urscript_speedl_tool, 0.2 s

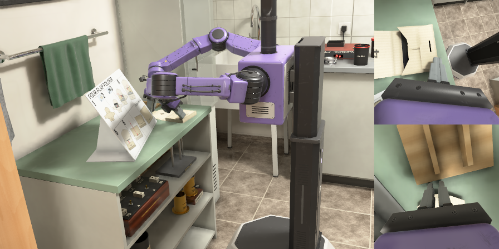R -228 603 1856, -24 96 14, 51 0 86, 14. L -68 588 1699, 45 79 42, 67 1 -74, 0. Base. Camera 626, -3 35 94, 100 8 0

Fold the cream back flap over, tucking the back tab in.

speedl(in_tool([-0.011, 0.005, -0.003, -0.03, 0.06, -0.01]), a=5) # right
rq_move(224) # right
speedl(in_tool([0.000, 0.000, 0.000, 0.00, 0.00, 0.00]), a=5) # left
rq_move(254) # left
set_base([0.000, 0.000, 0.00])
